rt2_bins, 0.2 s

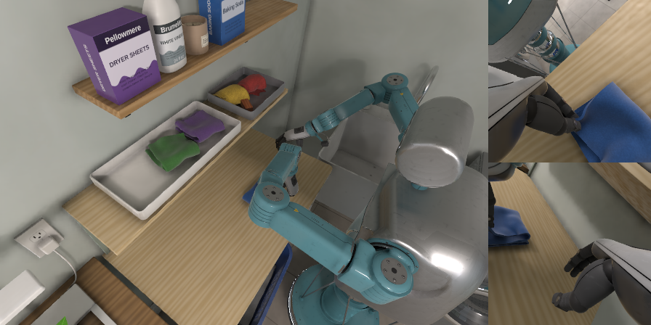R 509 -189 964, 14 7 -99, 87 46 15, 42, tips 15 18 124, 21 75 125, 4 76 125. L 446 -12 907, 50 2 -86, 86 3 51, 0, tips 13 -37 126, 17 -50 125, 5 -48 126. Base. Camera 229 590 1787, 36 -56 -75, -82 -57 3

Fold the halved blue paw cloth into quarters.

0 128 128 128 128 128 128 142 128 128 128 128 128 128 128 128 128 128 127 128 128 128 128 255 128 128 128 128 128 128 128 128 128 128 128 128
